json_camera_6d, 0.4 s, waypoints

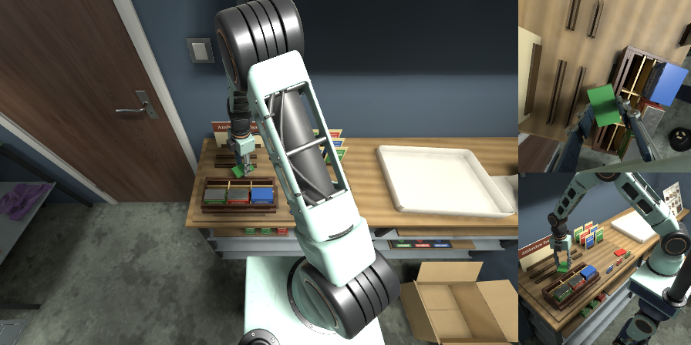R -68 -24 823, -3 61 79, 55 67 -50, 49. Base. Head 0 55. Camera 1581, 0 -57 -82
{"arm": {"position": [-0.068, -0.024, 0.823], "rotation": [0.837, -0.420, 0.351, 0.547, 0.674, -0.497], "gripper": 0.049}, "base": [0.000, 0.000, 0.000], "head": [-0.001, 0.960]}

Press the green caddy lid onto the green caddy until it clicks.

{"arm": {"position": [-0.137, 0.031, 0.768], "rotation": [0.981, -0.125, 0.151, 0.192, 0.771, -0.607], "gripper": 0.040}, "base": [0.000, 0.000, 0.000], "head": [-0.001, 0.960]}
